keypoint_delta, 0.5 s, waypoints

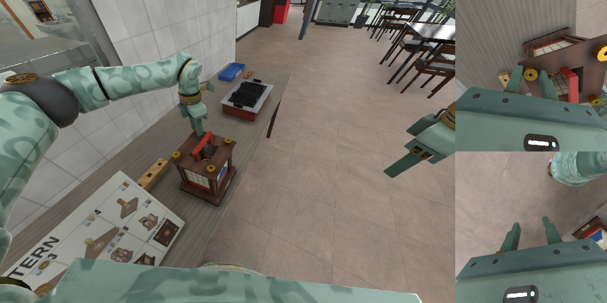R 390 285 193, 1 100 1, -90 1 -43, 46. L -116 385 431, -1 100 -1, 56 -1 -83, 34. Base. Camera 1416, 0 77 64, 100 0 0

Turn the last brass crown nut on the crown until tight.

R500500500 L500501500514500515486499486 B500500500
